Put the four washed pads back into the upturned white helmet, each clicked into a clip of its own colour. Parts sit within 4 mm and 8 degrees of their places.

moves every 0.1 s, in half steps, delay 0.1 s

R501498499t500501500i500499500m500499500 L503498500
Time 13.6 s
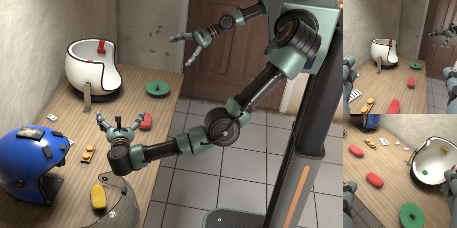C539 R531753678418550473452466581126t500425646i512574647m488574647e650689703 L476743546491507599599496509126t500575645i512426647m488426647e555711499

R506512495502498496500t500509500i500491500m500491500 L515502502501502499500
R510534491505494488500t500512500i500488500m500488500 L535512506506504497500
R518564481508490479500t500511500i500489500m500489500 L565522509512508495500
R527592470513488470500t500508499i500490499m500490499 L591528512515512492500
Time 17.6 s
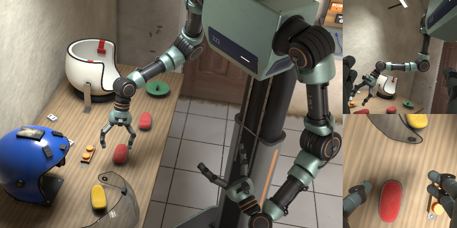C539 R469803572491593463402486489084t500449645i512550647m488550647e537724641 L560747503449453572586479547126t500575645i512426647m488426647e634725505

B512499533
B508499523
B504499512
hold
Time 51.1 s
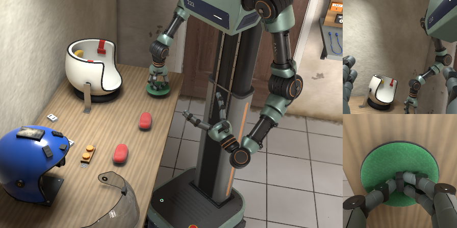C539 R509822708503598517401500517008t500487646i512512647m488512647e543702731 L549747573443453567581479555126t500575645i512426647m488426647e622725581

R500498500
R500488500i500479489
R500476500500498500500i500479490
R494458500500494500500
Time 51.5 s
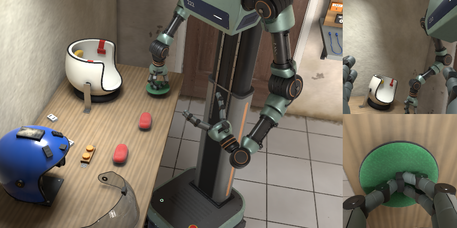C539 R509821708503598517401500517006t500489644i512512646m488512646e543701731 L549747573443453567581479555126t500575645i512426647m488426647e622725581

R485446498500490500500
R457444491499472499500
R429450484499454499500
R406452479500440500500
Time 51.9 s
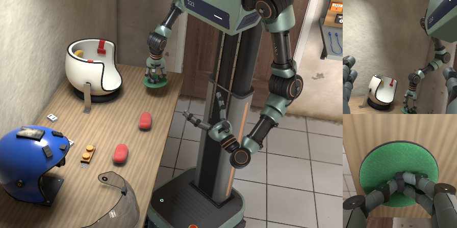C539 R503810707501599517400500501006t500489644i512512646m488512646e540696737 L549747573443453567581479555126t500575645i512426647m488426647e622725581

R396456478500432500500
R391456477501428501500
R392460479501430501500
R392464482501432501500
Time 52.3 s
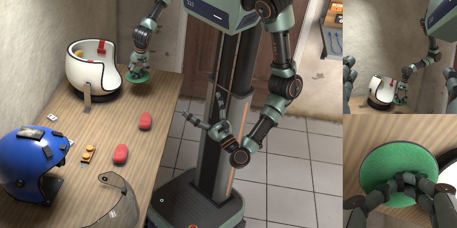C539 R481801702492599515411500454006t500489644i512512646m488512646e522693743 L549747573443453567581479555126t500575645i512426647m488426647e622725581

R392472484500432503500
R390486491500434503500
R391496499500438506500
R418504501498454504500
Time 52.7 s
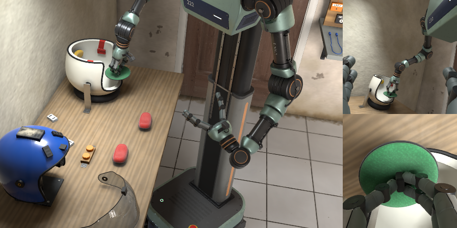C539 R457797699485598510444499417006t500489644i512512646m488512646e502688745 L549747573442453567581479555126t500575645i512426647m488426647e622725581

R445506504500468503500
R476504503
R493500501500496500500
R503498500
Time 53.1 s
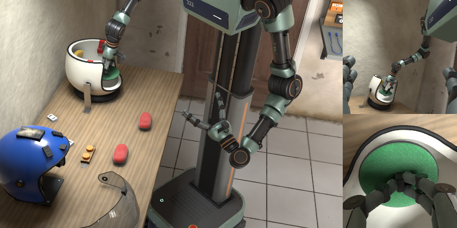C539 R447798700482598506460498408006t500489644i512512646m488512646e495688743 L549747573442453567581479555126t500575645i512426647m488426647e622725581

hold
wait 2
R503498500
hold
R504498499
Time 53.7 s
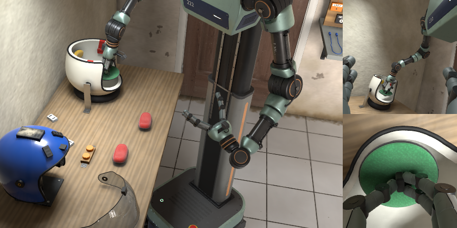C539 R447798700482598506460498408006t500489644i512512646m488512646e495688743 L549747573442453567581479555126t500575645i512426647m488426647e622725581

hold
R503498500
hold
R491504502499496501500
R473514506496488501500t500525486i500478489m500478489
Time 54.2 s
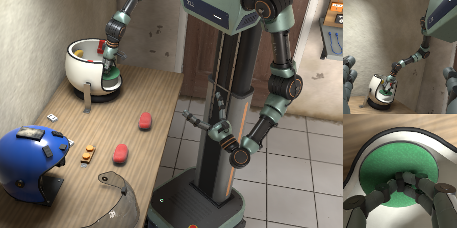C539 R447798700482598506461498408006t500489644i512512646m488512646e495688743 L549747573443453567581479555126t500575645i512426647m488426647e622725581

R456528510496480501500
R441544512496476501500
R448550511496478501500
R467540505499486501500
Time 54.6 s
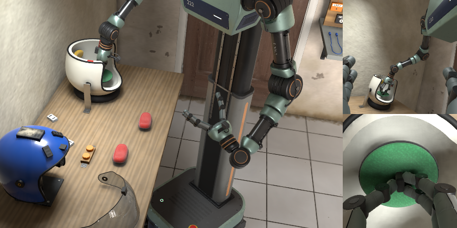C539 R437805702481598500474495404006t500489645i512511646m488512646e495694740 L549747573442453567581479555126t500575645i512426647m488426647e622725581

R486528502500492500500
R497516500
R501512501
R503512500
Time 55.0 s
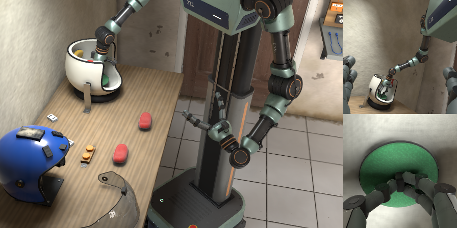C539 R434811702481598498479494402006t500489645i512511646m488512646e496701734 L549747572442453567581479555126t500575645i512426647m488426647e622725581

R500514500
R500516500
R501514499
R503514500
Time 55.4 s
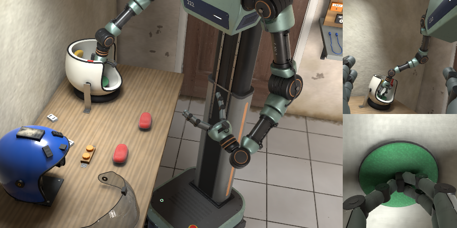C539 R434814702481598498479494402006t500489644i512511646m488512646e497704732 L549747572443453567581479555126t500575645i512426647m488426647e622725581

R501510501500500500500
R501504501t500526485i500480490m500479490
R501498501
R503492500
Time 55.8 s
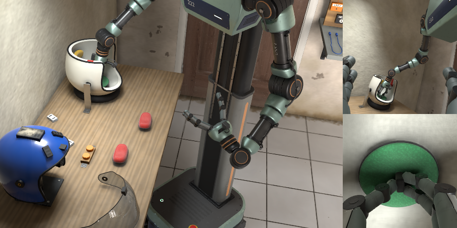C539 R434814702480598498480494402006t500489644i512511646m488512646e497704732 L549747572443453567581479555126t500575645i512426647m488426647e622725581

R503488500
hold
R501490499
hold
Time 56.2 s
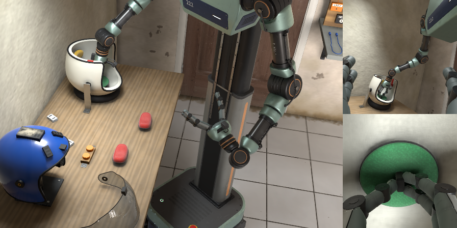C539 R434813703481598498479494402006t500489644i512512646m488512646e497703733 L548747573442453567581479555126t500575645i512426647m488426647e622725581

hold
Rt500514494i500489496m500489496
R501492499t500500499i500499500m500499500
R503488500t500499500i500501500m500501500
R503482500t500498500i500503500m500503500
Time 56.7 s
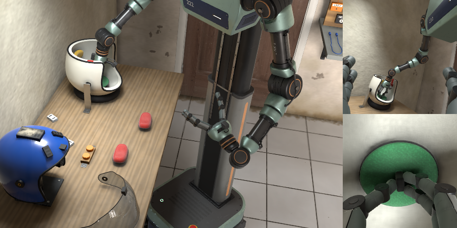C539 R434813702481598498479494402009t500487645i512513647m488513647e497703733 L549747573442453567581479555126t500575645i512426647m488426647e622725581

R507476502t500497499i500504499m500504499
R510474502500498500500t500492500i500508500m500508500
R514468501506488500500t500484500i500516500m500515500
R521462500511474501500t500477501i500522500m500522500
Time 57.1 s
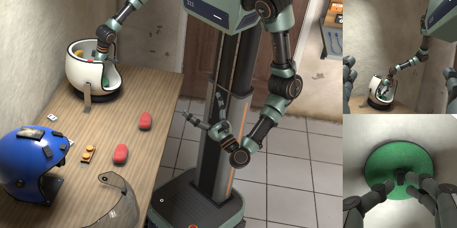C539 R435808703480598498481495402019t500482645i512518646m488518647e496699736 L549747573443453567581479555126t500575645i512426647m488426647e622725581

R531468499517456501500t500473501i500527500m500527500
R541476495521440503500t500477500i500523500m500523500
R550476490522432507500i500515500
R556474482519432512500
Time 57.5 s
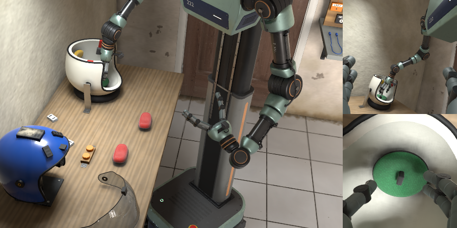C539 R441802702478597504516508402075t500453646i512546647m488545647e496692741 L549747573443453567581479555126t500575645i512426647m488426647e622725581

R561476466513432521500
R564482448504436526500
R563492433493444534500
R559502420484452539500
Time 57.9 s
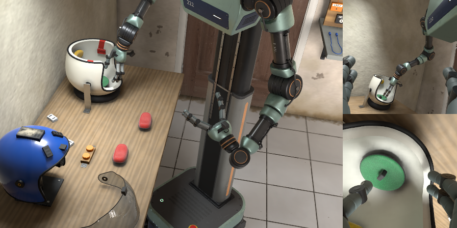C539 R454798693462592497558521421083t500449645i512550647m488549647e507691744 L549747573443453567581479555126t500575645i512426647m488426647e622725581

R551510413478462539500
R546516408473468535500
R534516421476476524500
R522514440482482513500
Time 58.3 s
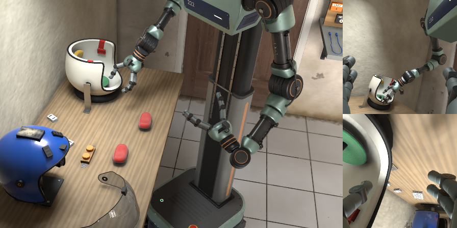C539 R464800675444577470571526434083t500449645i512550647m488549647e534700736 L549747573443453567581479555126t500575645i512426647m488426647e622725581

R511512455485486508500
R508512461487486506500
R509510459487486506500
R514514444486482505500
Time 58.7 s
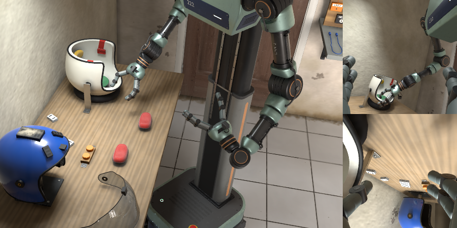C539 R467803664443570456576524439083t500449645i512550647m488549647e540705729 L549747573443453567581479555126t500575645i512426647m488426647e622725581

R517522415481472503500
R517526399480466499500
R512524411486470494500
R510522424492476491500
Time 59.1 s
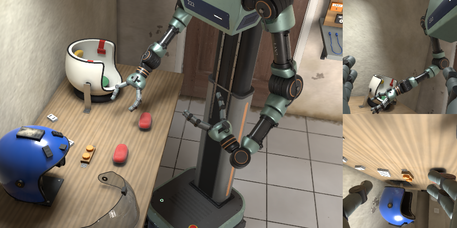C539 R470807646452562438586518452083t500449645i512550647m488549647e540712720 L549747572443453567581479555126t500575645i512426647m488426647e622725581

R507518424493478493500
R506518414498476491500
R506520405501474489500
R508520393504472486500
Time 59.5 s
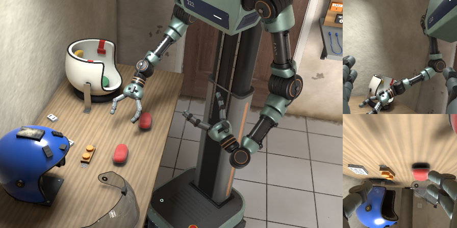C539 R472811628468562429594511467083t500449645i512550647m488549647e536720709 L549747573443453567581479555126t500575645i512426647m488426647e622725581

R507518386508472485500
R504514400511476485500
R504510427509484489500
R504506459505490493500
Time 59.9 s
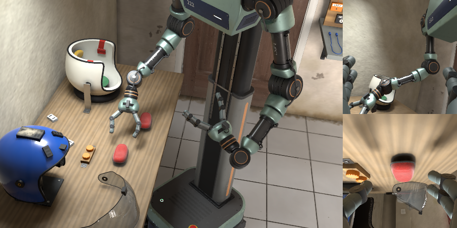C539 R474815606488568428599502485083t500449645i512550647m488549647e530727692 L549747572442453567581479555126t500575645i512426647m488426647e622725581

R502500485503496497500
hold
hold
hold
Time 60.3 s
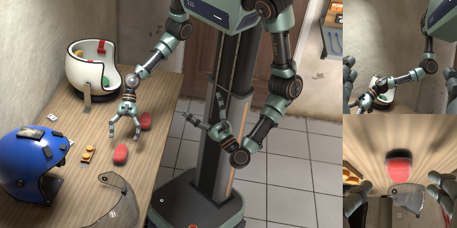C539 R474815602491570429599500488083t500449645i512550647m488549647e528728687 L549747572443453567581479555126t500575645i512426647m488426647e622725581

hold
hold
R499500501
hold
